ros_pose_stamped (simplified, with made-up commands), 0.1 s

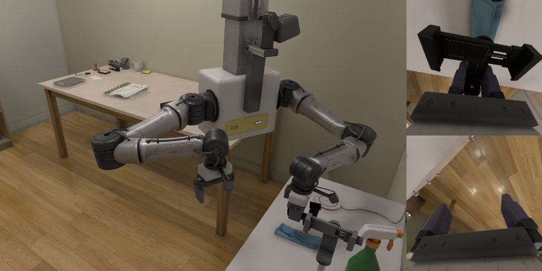R 369 -304 238, 0 0 -100, 7 -100 0, 94. L 479 -46 143, -1 0 -100, 56 -83 0, 30. Base. Camera 1049 -685 840, -79 40 -46, 44 90 2
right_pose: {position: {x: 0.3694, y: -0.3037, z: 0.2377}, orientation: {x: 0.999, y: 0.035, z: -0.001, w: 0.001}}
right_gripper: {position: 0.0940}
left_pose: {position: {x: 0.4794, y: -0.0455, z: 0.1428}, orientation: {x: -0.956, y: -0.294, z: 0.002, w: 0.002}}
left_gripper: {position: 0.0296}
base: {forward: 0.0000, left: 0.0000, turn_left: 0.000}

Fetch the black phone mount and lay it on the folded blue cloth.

right_pose: {position: {x: 0.3691, y: -0.3032, z: 0.2378}, orientation: {x: 0.999, y: 0.035, z: -0.001, w: 0.001}}
left_pose: {position: {x: 0.4875, y: -0.0504, z: 0.1040}, orientation: {x: -0.955, y: -0.298, z: -0.001, w: 0.000}}
left_gripper: {position: 0.0210}
base: {forward: -0.0001, left: -0.0001, turn_left: 0.000}
